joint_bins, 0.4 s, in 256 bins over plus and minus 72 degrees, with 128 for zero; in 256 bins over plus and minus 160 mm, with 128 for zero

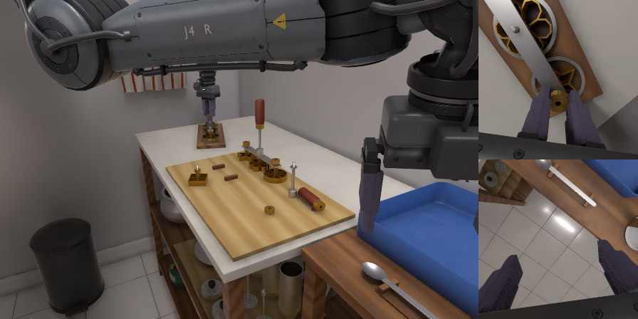R joints 20 1 21 82 14 -99 72, 529 -377 237, 9 13 -99, 96 -28 5, 94. L joints 17 66 -65 41 -40 14 120, 223 714 79, 0 0 -100, -82 57 0, 23. Torso joints 658. Base. Camera 347 -641 417, 0 92 -38, 100 -1 -3

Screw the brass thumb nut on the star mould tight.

128 128 128 128 128 128 128 255 139 130 104 131 137 135 56 0 128 128 128 128
